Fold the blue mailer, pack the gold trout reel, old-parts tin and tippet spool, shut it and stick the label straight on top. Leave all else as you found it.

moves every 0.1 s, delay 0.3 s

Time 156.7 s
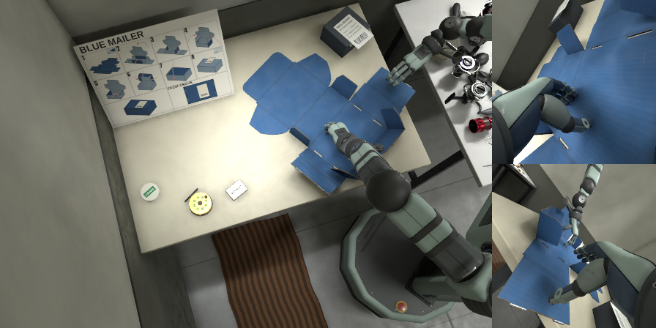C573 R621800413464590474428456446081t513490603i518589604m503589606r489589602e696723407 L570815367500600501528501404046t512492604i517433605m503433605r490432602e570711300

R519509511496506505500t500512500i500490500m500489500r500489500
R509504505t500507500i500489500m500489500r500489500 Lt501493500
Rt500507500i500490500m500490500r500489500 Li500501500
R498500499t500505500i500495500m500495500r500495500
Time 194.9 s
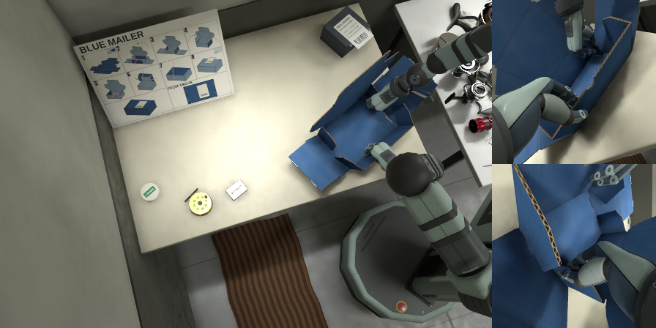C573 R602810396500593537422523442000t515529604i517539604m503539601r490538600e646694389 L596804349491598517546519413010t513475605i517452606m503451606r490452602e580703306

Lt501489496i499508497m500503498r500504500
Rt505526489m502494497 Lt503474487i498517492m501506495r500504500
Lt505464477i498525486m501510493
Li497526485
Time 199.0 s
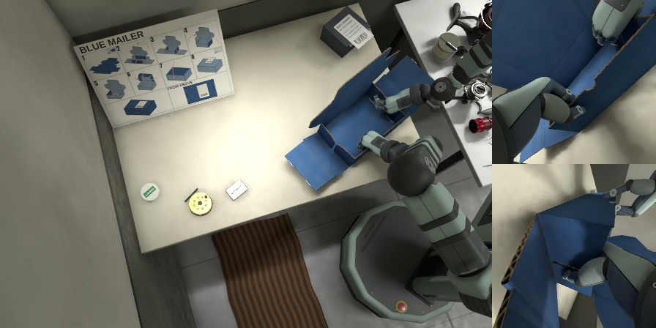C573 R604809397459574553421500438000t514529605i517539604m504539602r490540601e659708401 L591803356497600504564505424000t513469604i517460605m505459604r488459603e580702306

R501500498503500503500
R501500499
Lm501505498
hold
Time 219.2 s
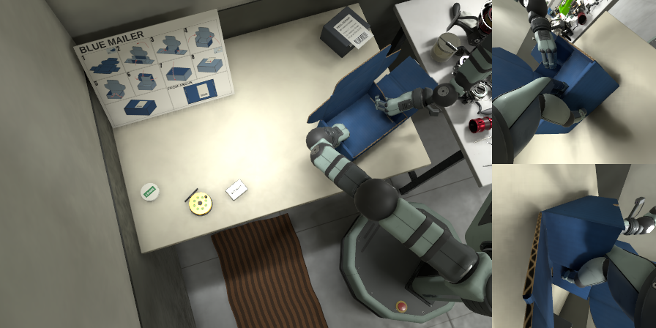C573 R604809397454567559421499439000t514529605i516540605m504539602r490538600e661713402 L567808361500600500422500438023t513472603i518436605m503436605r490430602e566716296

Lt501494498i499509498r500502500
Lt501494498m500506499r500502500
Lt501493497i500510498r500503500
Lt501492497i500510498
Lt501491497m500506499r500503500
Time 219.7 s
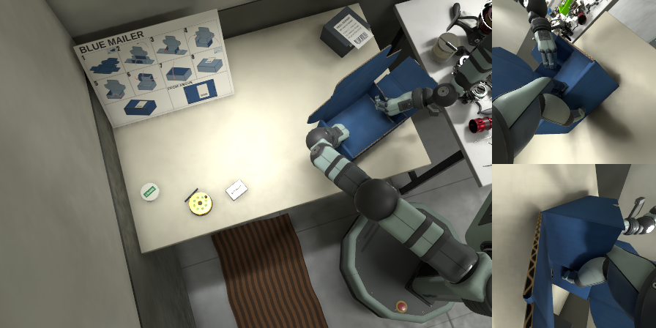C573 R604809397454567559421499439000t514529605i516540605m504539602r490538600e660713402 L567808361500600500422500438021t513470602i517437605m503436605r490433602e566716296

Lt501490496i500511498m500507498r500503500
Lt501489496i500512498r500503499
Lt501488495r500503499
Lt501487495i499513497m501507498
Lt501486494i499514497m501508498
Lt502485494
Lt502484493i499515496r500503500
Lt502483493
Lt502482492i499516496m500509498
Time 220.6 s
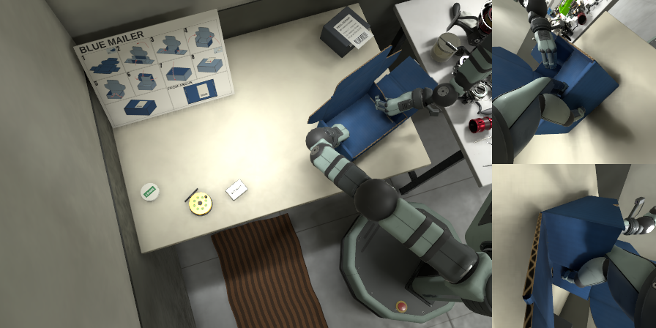C573 R604809396454567558421499439000t514529605i516540605m504539602r490538600e660713402 L567808360500600500422500438019t513469602i517438605m504437605r490437602e566716296

Lr500504499
Lt502481491i500517496
Lt503480490m500510497
Lt503476488i500521494m500513497
hold
Lt503475487i499522494r500504499
Lt503474486m500513496
Lt504473485i499522493r500504500
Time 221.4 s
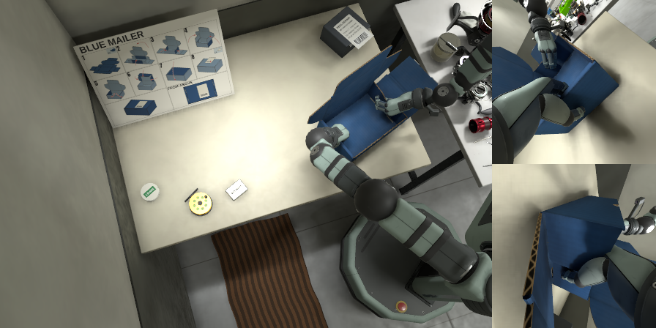C573 R604809396455567558421499439000t514529605i516540605m504539602r490538600e660713402 L567808360500600500421500438018t513469602i518439605m503438605r489438602e566716296

L500500499500500500500t504472484m501513496
hold
Lt504469482i498523492m501514496r501505499
Lt504469481i498522492r500505499
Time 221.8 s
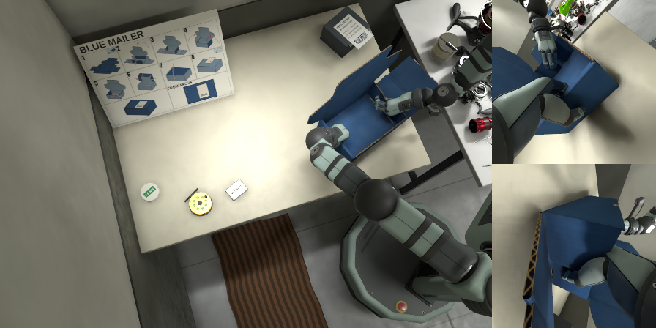C573 R604809396455567558421499439000t514529605i516540605m504539602r490538600e660713402 L567808360500600500422500438017t513469602i518440605m503439605r489439602e566716296

hold
Lt505473483i500519492m500510496r500504499
L501499499
hold
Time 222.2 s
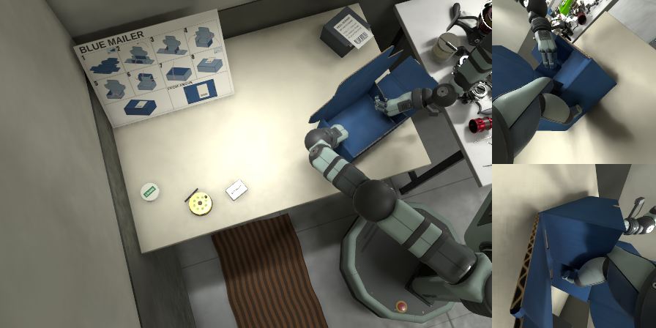C573 R604809396455567558421499439000t514529605i517540605m504539602r490538600e660713402 L566809360501600500422501438003t513463600i517447604m504446603r490444601e565716295

L501500499
hold
Lt504473483i498519492
Lt502486493i499509497m500505498r500501500
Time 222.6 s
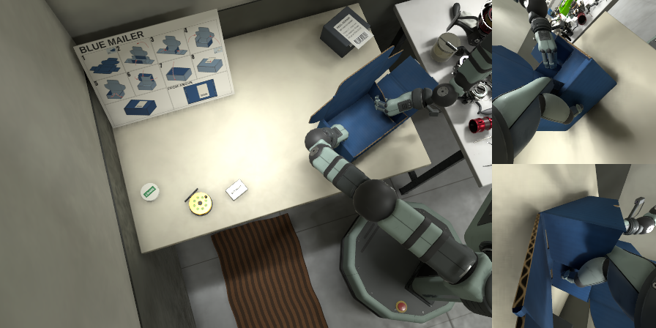C573 R604809396455567558421499439000t514529605i517540605m504539602r490538600e661713402 L566808360500600500422500438003t514463601i519448604m504446604r490445601e565716295

Lt500500499i499500500m500500501r500499500
Lt500501500i499499500m500499500
Li500499500r500499500
Li500499500m500499500r500499500
Lt500500499i500499500m500498500r500498500
Lt500505500i500494500m500495500r500494500
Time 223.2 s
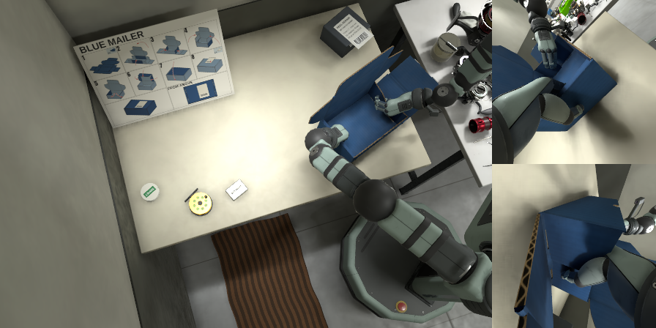C573 R604809396455567558421499439000t514529605i517540605m504539602r490538600e661713402 L566809360500600500421500438007t514466601i519446604m504446604r490445601e565716296

Lt499514502i500493500m500493500r500494501
Lt499515503i499494501m500495501
Lt499510502m500498501r500499501
Lt500504501i499500500r500501500
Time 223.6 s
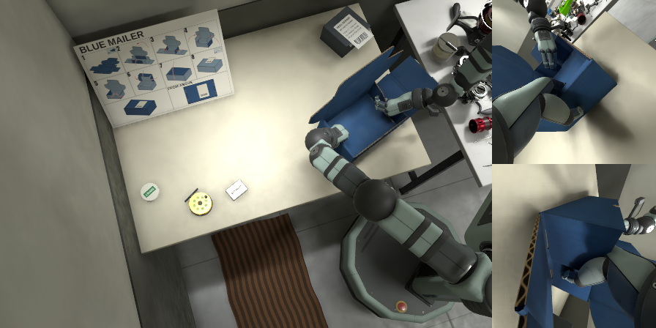C573 R604809396455567558421499439000t514529605i517540605m504539602r490538600e661713402 L566809360500600500421500438011t513467601i519444604m504443604r490442601e565716296

Ri500493497m500495497r501498499 Li499502500m500502500
hold
Lt500501500m500501500
Rm501496497r500499499
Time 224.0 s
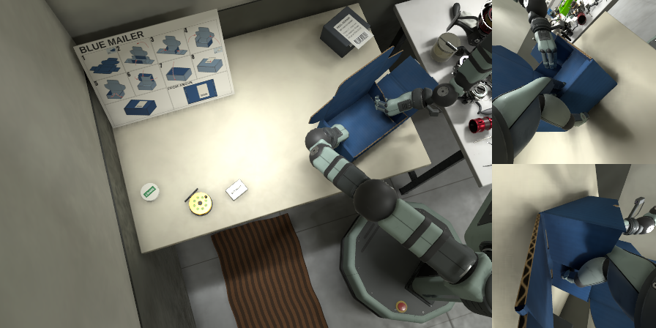C573 R604809396455567558421499439000t514529605i517540605m504539602r490538600e661713402 L566809360500600500421500438030t512481604i518438605m504438605r490438602e565716296

Lt500497500i500503500m500503500r500503500
Li500505500m500504500r500504500
Lt500496500i500505500m500505500r500504500
Lt500496500i500505500m500504500r500504500
Li500505500m500504500r500504500
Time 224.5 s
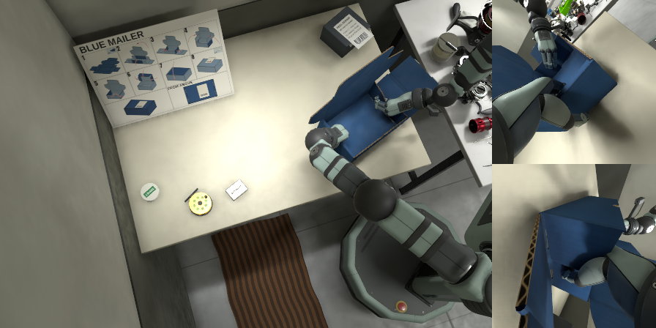C573 R604809396455567558421499439000t514529605i517540605m502539601r490539600e661713402 L566809360500600500422500438026t512480604i517441605m504441605r490440602e565716296

Lt500497500i500505500m500505500r500504500
Rt501516494m502495497 Lt500497500i501500500m499500500r500504500
Lt500497501i500499500m500499500r500505500
Lt500497501r499500500
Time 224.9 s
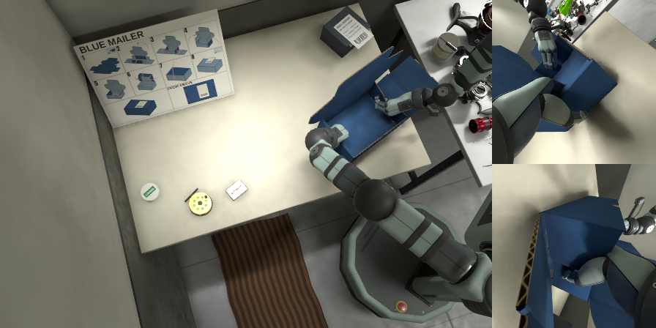C573 R604809396455567558421499439000t514529605i517540605m502540601r490539600e661713402 L566809360500600500421500438017t513476604i517447606m504446605r490445602e565716296

Rm500493496r500499500 Lt500496500m500499500r500499500
Lt500494500
Lt500494500
Lt500494500
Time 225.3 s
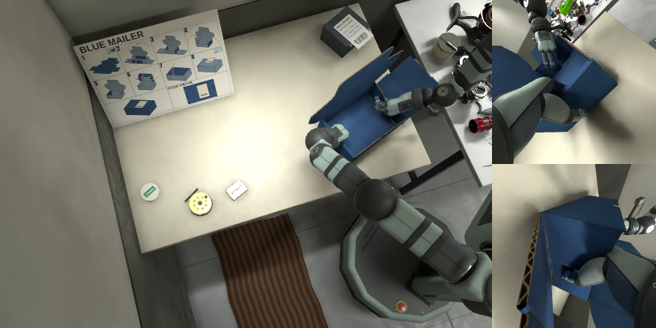C573 R604809396455567558421499439000t514529605i517540605m505540602r490539600e661713402 L567809360500600500421500438014t513473605i518446606m504446605r489447602e565716296

Rm501494496r501498499 Li500502500m500501500r500501500
Lt501486494i500510497m500505498r500503499
Lt504472484i499519493m500510496r500505498
Lt506462472i499526487m501513494r501507497
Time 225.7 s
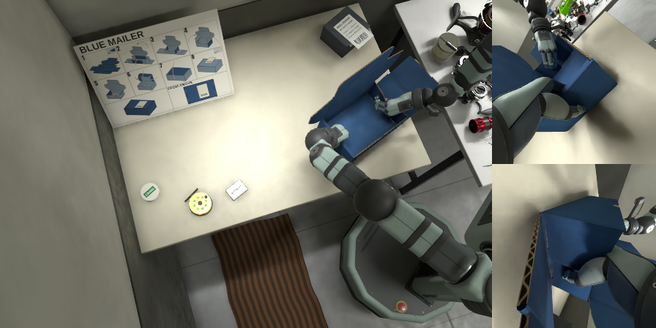C573 R604809396455567558421499439000t514529605i517540605m503539602r490539600e661713402 L566809360500600500421500438009t513467605i517446606m503445605r490446603e565716296

Rm502495497r500499500 Lt506463474i499525488
hold
hold
Rm499493496
hold
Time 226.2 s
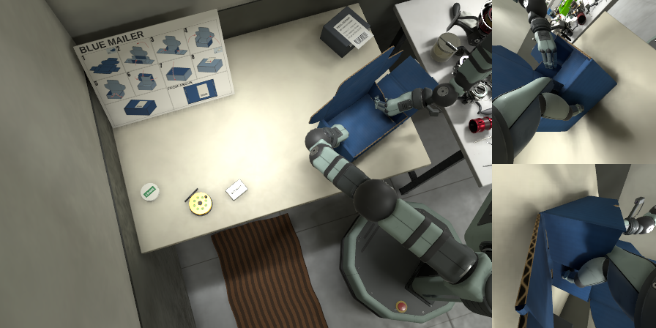C573 R604809396455567558421499439000t514529605i517540605m503539601r491539600e661713402 L566809360500600500421500438003t513464604i517448605m504447604r490447602e565716296

hold
L501500499t504473484i499518493m500508497r500504499
L501503499499499501500t501491496i500505498m500503499r500501500
L501506499t500501500i500499500m500499500r500499500
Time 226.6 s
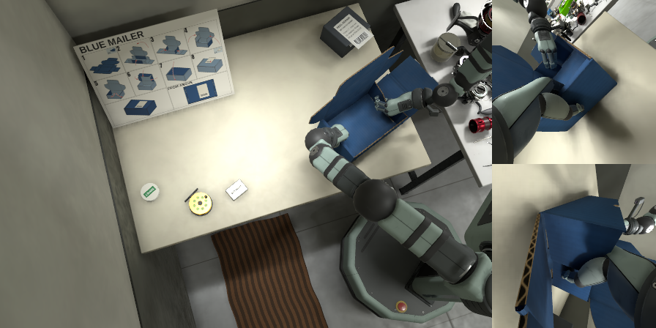C573 R604809396455567558421499439000t514529605i517540605m505539602r491539601e661713402 L566809360500600500421500438003t513464604i518449605m504447604r490447602e565716296

L500509499
L500511499i500499500m500499500r500499500
Rr500498499 L500506499t500500499i500499500m500499500r500499500
Lt500502500i500497500m500496500r500496500
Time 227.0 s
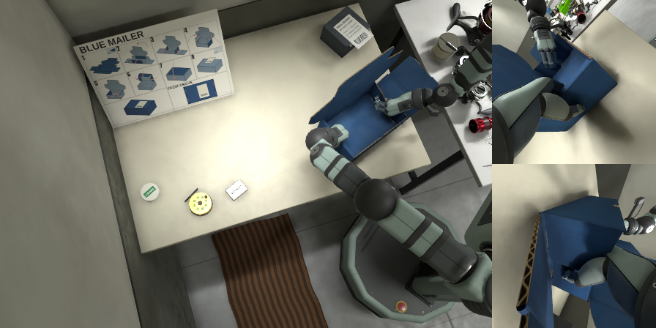C573 R604809396455567558421499439000t514529605i517540605m504539602r491539601e661713402 L566809360500600500422500438006t513466604i518448605m504447605r490446602e566716296

Lt500508500i499494500m500494500r500494500
Lt500511500i499496500r500496500
Lt500508500i500499500
L500500499m499500501r500501500
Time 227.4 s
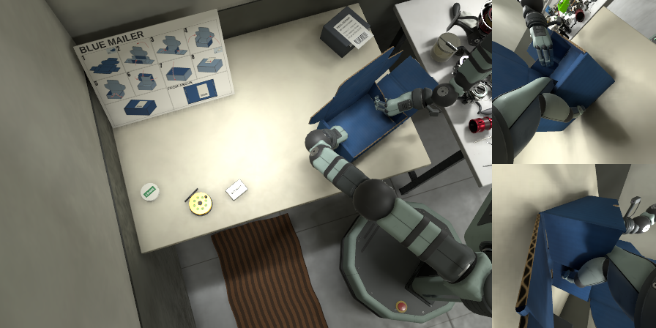C573 R604809396455567558421499439000t514529605i517540605m504539602r490539601e661713402 L566812360500600499422499438010t513467604i518446605m504445605r490444602e566719296

L500503499i500502500m499502501r500502500
L500505499i500502500m499503500r500503500
Li500502500m500503500
Lm500503500r500502500
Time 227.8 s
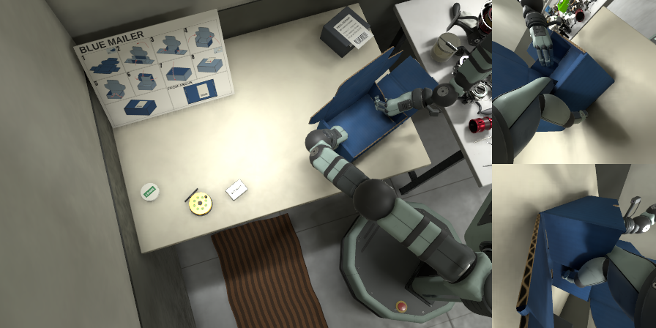C573 R604809396455567558421499439000t514529605i517540605m504539602r490539601e661713402 L566812360500600499422499438023t513477604i518442605m504440605r490441602e566719296

hold
Rm500494496r500497498
L500502499
L500504499
L501507498
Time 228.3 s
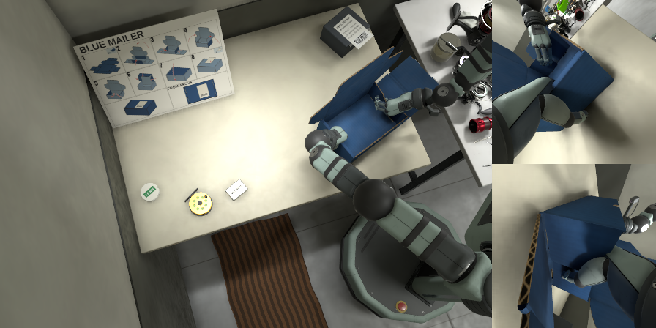C573 R604809396455567558421499439000t514529605i517540605m504539602r490539601e661713402 L566813360499600499422499438020t513477604i518445605m503444605r490444602e566720297

L500509498
L500511498
L500512497
L500513497
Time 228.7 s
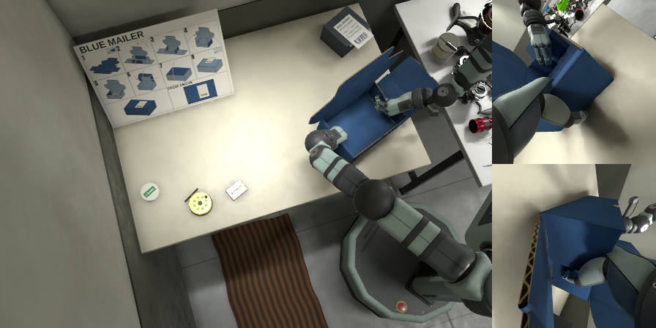C573 R604809396455567558421499439000t514529605i517540605m505539602r490538600e660713402 L566814361499600500422499438020t513477604i518445605m503445605r490444602e566721297

hold
hold
R499500500500500500500
hold
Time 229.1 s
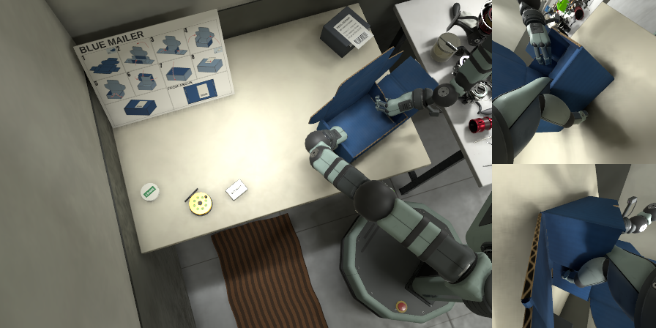C573 R604809396455567558421499439000t514529605i517540605m505539602r490538600e660713402 L567815361499600501422500438020t513477604i518445605m503445605r490444602e566722297

hold
hold
hold
R499500500500500500500
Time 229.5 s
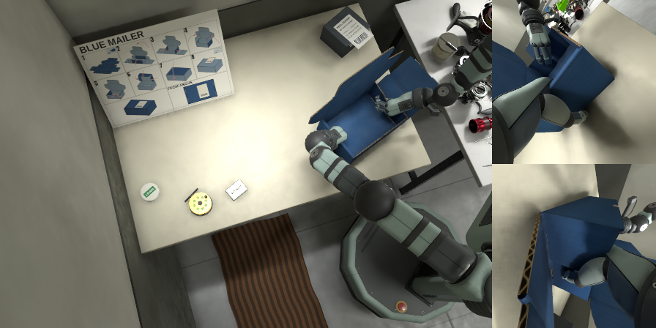C573 R604809396455568558421500439000t514529605i517540605m505539602r490538600e660713402 L567815361499600501422500438020t513477604i518445605m503445605r490444602e566722297

hold
hold
hold
Rt501512496i500495498m499495497
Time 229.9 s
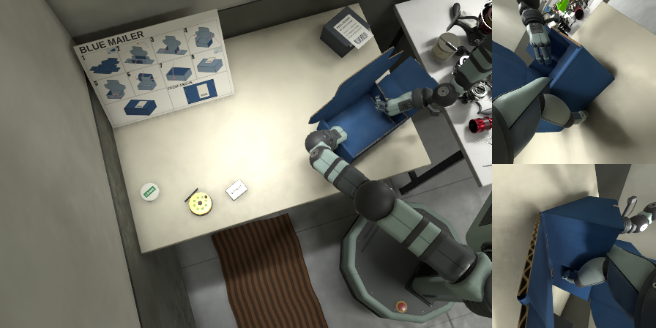C573 R604809396455568558421500439000t514529605i517540605m505539602r490538600e660712402 L567815361499600501422500438020t513477604i518445605m503445605r490444602e566722297

Rt500503499i500499499m500499499r500499500 L500514495
Rt500499500i500501500m500501500r500501500 L500515495
hold
Ri500501500m500501500r500501500
Rt500499500i500501500m500501500r500502500 L499516495
Rt500497500i500504500m501503500r500504500
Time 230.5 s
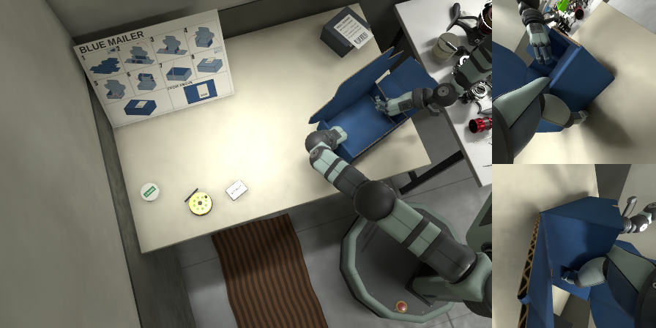C573 R604809396455568558421500439001t514527605i517541605m505540602r489539600e660712402 L567815361499600502422500438020t513477604i518445605m503445605r490444602e566722297

Rt499494499i500510500m501509501r499510501
Rt499491499i500515501m500513502r500514501
Rt498490499i500514501m499512503
Rt498492499m499508502r500510501
Rt499497500m499505501r500506501
